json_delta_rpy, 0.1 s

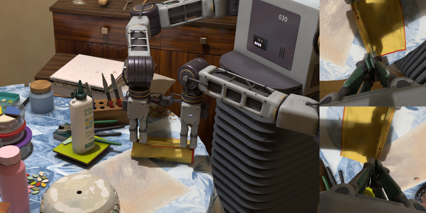R 612 -29 839, 0 -1 -100, 68 73 0, 3. L 497 76 839, 1 0 -100, -67 -74 -1, 2. Camera 1283 1019 1659, -50 -71 -50, -82 57 3

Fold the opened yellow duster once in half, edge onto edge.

{"right": {"position": {"x": -9.1, "y": -9.8, "z": -3.2}, "grip": 0.05}, "left": {"position": {"x": -9.5, "y": -9.7, "z": -3.5}, "grip": 0.04}}
